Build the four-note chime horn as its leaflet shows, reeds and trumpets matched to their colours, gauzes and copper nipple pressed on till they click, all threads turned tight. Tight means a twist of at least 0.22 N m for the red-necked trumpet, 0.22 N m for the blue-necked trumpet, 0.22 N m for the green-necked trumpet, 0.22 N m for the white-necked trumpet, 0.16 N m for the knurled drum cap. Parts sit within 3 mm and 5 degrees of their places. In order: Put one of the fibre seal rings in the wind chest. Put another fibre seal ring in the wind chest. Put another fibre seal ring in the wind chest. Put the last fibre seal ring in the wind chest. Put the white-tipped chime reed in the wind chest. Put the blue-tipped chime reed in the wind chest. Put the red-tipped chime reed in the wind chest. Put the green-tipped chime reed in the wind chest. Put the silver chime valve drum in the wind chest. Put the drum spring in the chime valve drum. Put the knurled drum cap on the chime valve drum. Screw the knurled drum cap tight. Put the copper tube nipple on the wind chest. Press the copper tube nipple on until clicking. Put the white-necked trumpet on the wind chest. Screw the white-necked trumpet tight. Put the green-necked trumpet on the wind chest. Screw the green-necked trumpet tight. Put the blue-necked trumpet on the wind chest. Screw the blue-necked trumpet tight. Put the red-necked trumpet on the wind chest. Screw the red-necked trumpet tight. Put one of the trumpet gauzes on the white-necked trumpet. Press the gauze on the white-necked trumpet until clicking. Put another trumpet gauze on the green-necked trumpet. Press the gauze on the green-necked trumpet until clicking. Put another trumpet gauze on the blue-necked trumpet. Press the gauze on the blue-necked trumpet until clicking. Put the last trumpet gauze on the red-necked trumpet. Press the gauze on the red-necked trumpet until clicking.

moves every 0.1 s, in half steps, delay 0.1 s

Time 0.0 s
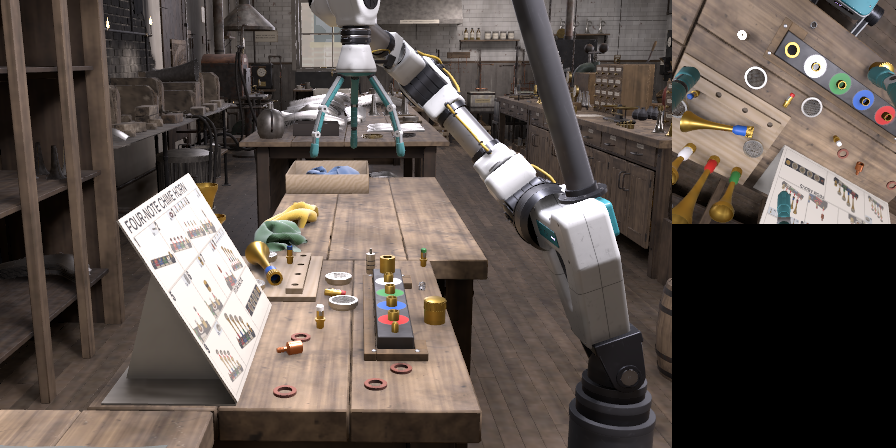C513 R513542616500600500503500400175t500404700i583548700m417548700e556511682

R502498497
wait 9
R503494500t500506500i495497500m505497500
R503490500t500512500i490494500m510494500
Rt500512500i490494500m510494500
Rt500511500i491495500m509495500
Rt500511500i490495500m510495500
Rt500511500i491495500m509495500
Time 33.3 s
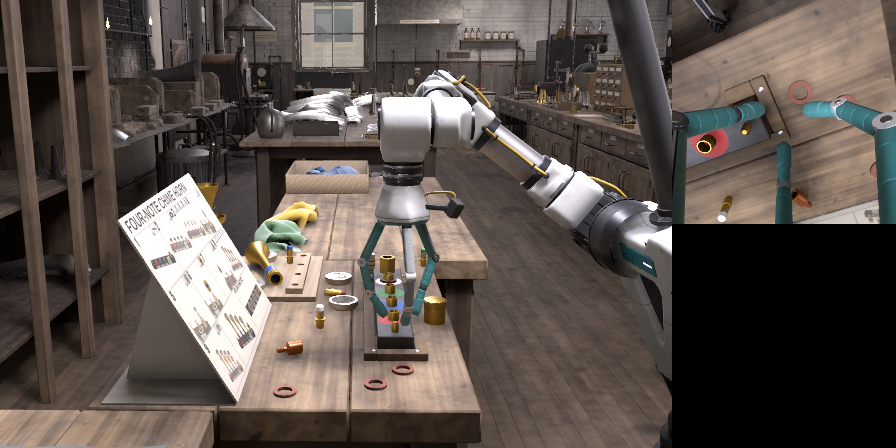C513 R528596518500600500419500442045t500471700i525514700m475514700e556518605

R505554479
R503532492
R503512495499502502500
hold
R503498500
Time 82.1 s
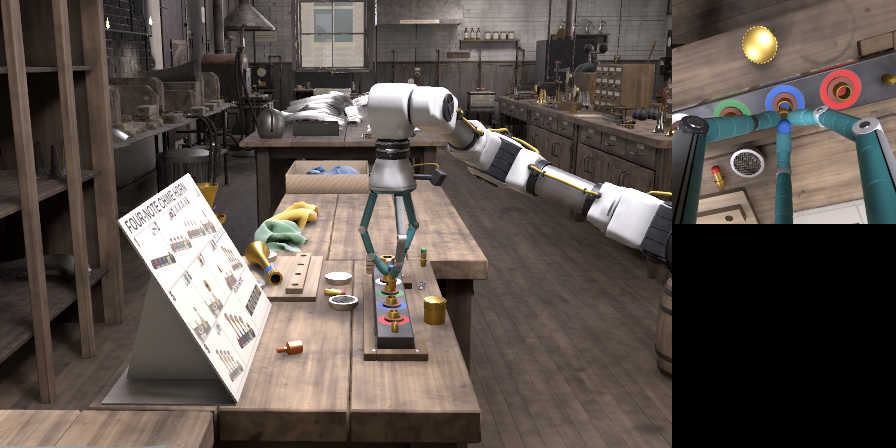C513 R528591567501600500427501432008t500490699i509505700m491505699e588549629

hold
hold
R501502498497500500500
R503506500496500502500e509504511
R503510500496500502500e512496511
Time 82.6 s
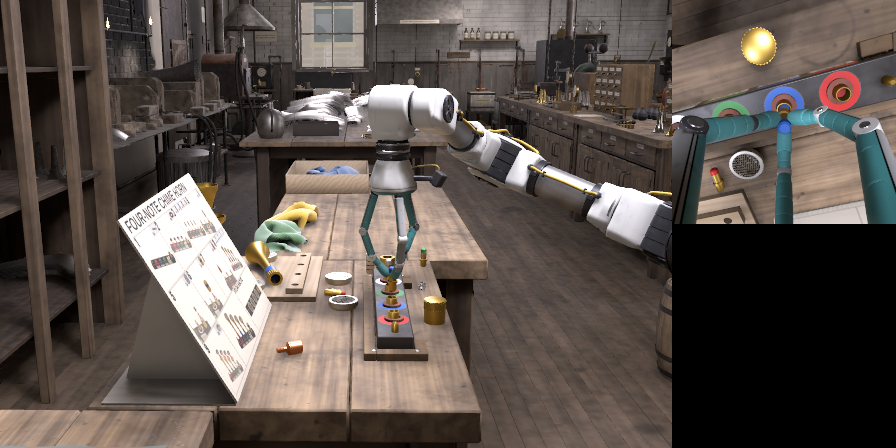C513 R528591566501600500427501432008t500490699i509505700m491505699e588549629

R503512500496498502500e512496511
R501514498499486502500e507500507
R501518498500476500500
R501518498500478500500
R504520498
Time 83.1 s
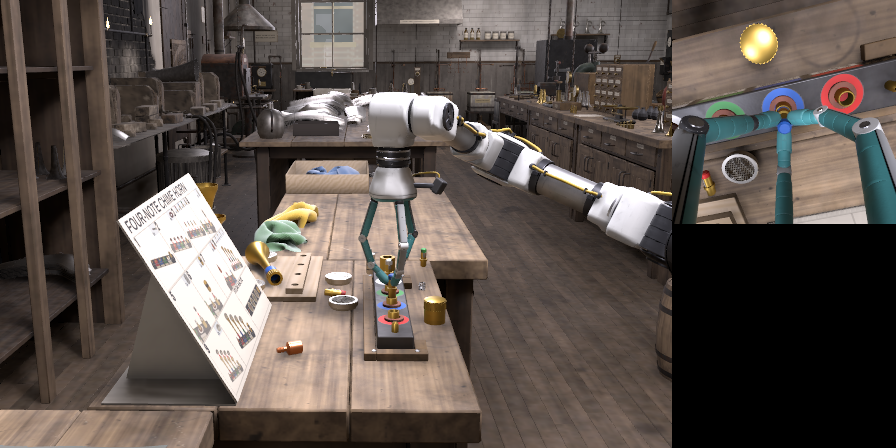C513 R528595567500600498432498427008t500490699i509505700m491505699e590548631

R502514497500496500500
hold
hold
hold
Rt500506498i488495496m511494496
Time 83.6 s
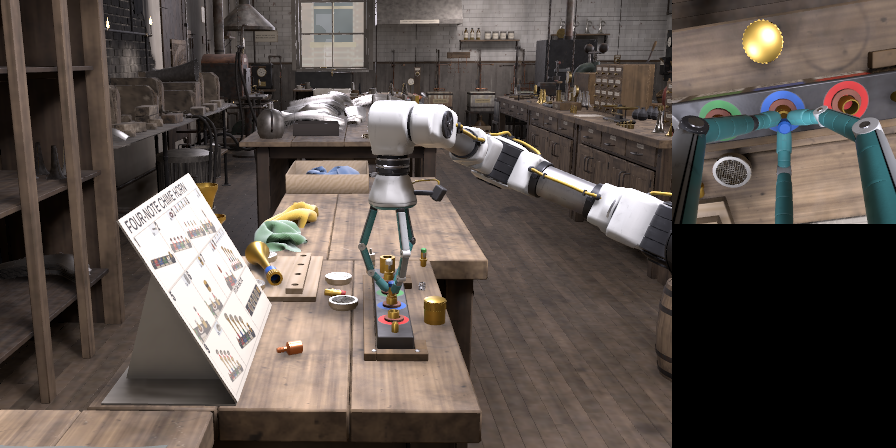C513 R528598567500600498436499423008t500490699i509505700m491505699e590550631

Rt500502500i496498499m504498499
Rt500499500i501500500m499500500
Rt500499500i501500500m499501500
Rt500498500i502501500m499501500
R503498500t500498500m498501500
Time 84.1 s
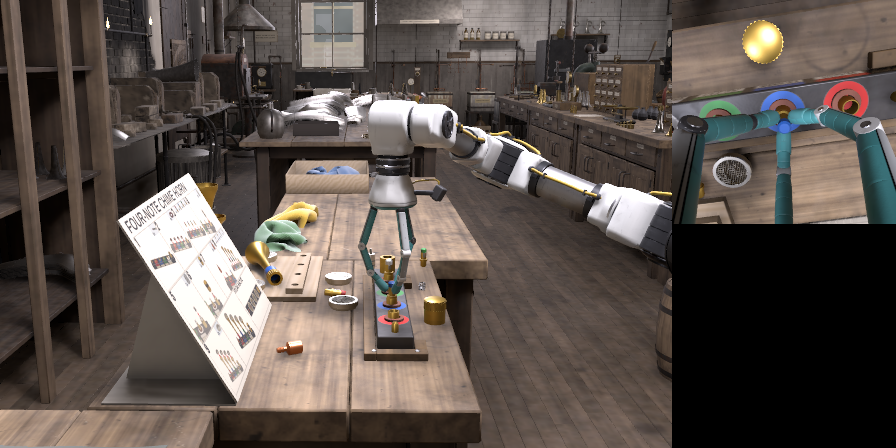C513 R528598566501600498436499423012t500488699i511506700m489506700e590550631

Rt500494500i505503500m495503500
Ri505503500
Rt500496500
hold
R502492497t500498500i502501499m498501499
